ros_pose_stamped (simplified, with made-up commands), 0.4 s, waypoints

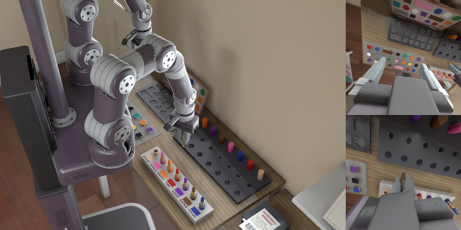R 348 -31 91, 0 -1 -100, 65 -76 0, 13. L 294 276 253, 0 0 -100, 35 -94 0, 94. Base. Camera -28 -1000 1260, 23 67 -71, 94 -33 -1
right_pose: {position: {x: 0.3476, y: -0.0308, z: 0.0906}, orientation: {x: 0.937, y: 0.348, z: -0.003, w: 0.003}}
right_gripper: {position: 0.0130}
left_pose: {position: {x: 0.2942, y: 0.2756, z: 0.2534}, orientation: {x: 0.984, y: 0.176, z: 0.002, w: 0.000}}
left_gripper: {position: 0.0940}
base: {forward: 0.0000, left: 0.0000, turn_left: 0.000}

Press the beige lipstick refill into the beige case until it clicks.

right_pose: {position: {x: 0.2859, y: -0.0205, z: 0.0952}, orientation: {x: 0.875, y: 0.484, z: -0.003, w: 0.001}}
right_gripper: {position: 0.0000}
left_pose: {position: {x: 0.2937, y: 0.2749, z: 0.2538}, orientation: {x: 0.985, y: 0.172, z: 0.006, w: 0.002}}
base: {forward: 0.0006, left: 0.0001, turn_left: 0.000}
